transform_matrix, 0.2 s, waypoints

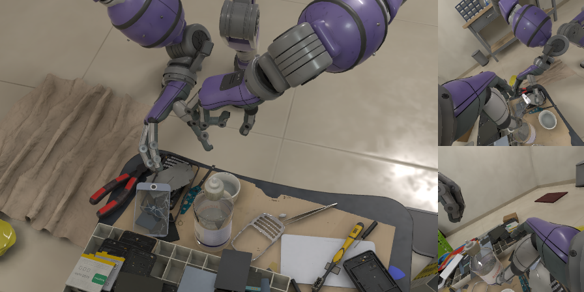R 613 96 394, 59 57 -57, 70 -71 1, 88, tips 15 -5 124, 21 98 125, 4 99 125, -13 99 122. L 630 175 517, -3 -1 -100, 0 100 -1, 52, tips 16 -13 124, 23 -80 126, 6 -80 125, -10 -40 66. Camera 1307 321 1268, -64 -14 -76, -25 97 2
right matrix: 0.403 0.701 0.589 0.613 0.408 -0.713 0.570 0.096 0.819 0.010 -0.573 0.394; gripper: 0.088; thumb: 0.015 -0.005 0.124; index: 0.021 0.098 0.125; middle: 0.004 0.099 0.125; ring: -0.013 0.099 0.122
left matrix: -1.000 0.000 -0.031 0.630 0.000 1.000 -0.011 0.175 0.031 -0.011 -0.999 0.517; gripper: 0.052; thumb: 0.016 -0.013 0.124; index: 0.023 -0.080 0.126; middle: 0.006 -0.080 0.125; ring: -0.010 -0.040 0.066

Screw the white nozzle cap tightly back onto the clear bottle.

done
